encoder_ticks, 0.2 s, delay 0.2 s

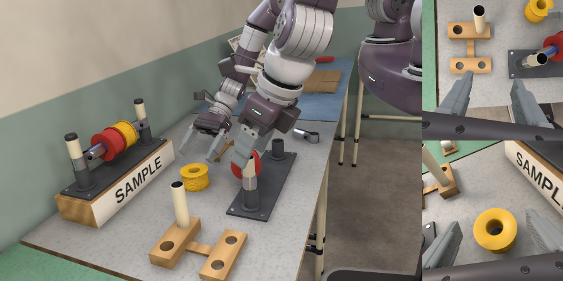R joints -16 64 26 63 -66 -40 -148, 583 100 88, 38 72 -58, 87 -49 -3, 94. L joints 36 32 0 129 74 23 49, 406 340 216, 39 -18 -90, -41 -91 1, 56. Torso joints 807. Base. Camera 341 853 476, 23 -88 -41, -97 -21 -10
1863,2775,2349,2766,1291,1597,365,94,2463,2411,2042,3515,2886,2310,2611,56,807,0,0,2048

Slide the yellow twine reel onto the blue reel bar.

1863,2787,2355,2750,1303,1592,333,94,2463,2411,2042,3515,2885,2310,2612,56,807,0,0,2048
